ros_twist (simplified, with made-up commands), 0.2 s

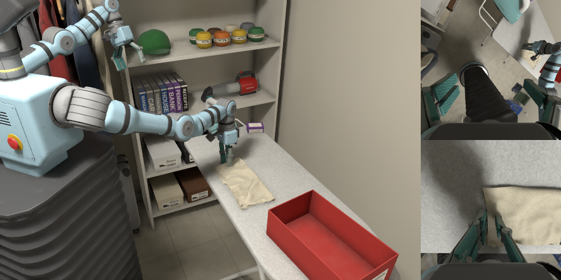R 493 -395 898, -4 -5 -100, -65 -76 6, 17. L 520 19 1235, -8 -35 -93, -12 -93 35, 120. Camera -481 -766 1624, 78 36 -52, 40 -92 -3

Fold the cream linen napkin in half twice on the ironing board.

right_twist: {linear: {x: -0.013, y: -0.018, z: -0.007}, angular: {x: 0.01, y: -0.01, z: -0.04}}
right_gripper: {position: 0.008}
left_twist: {linear: {x: 0.000, y: -0.001, z: 0.000}, angular: {x: 0.00, y: 0.00, z: 0.00}}
left_gripper: {position: 0.120}
